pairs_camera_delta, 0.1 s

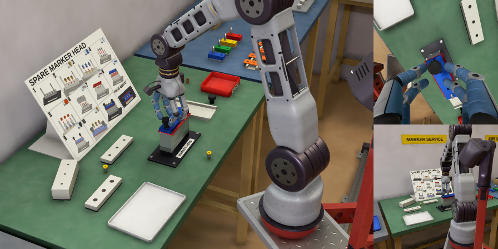R -50 -24 1697, 1 83 56, -66 -42 63, 32, tips 18 -24 146, 18 24 147, -18 23 146, -18 -23 146. Base. Camera 1078, 0 -83 -56

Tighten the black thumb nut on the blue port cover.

position x=-9 y=-3 z=+4 rotation rx=-0.7 ry=-25.6 rz=-17.4 grip=-1 thumb thumb_x=+0 thumb_y=+0 thumb_z=+0 index index_x=+0 index_y=+0 index_z=+0 middle middle_x=+0 middle_y=+0 middle_z=+0 ring ring_x=+0 ring_y=+0 ring_z=+0 | base forward=+0 left=+0 turn_left=+0.0
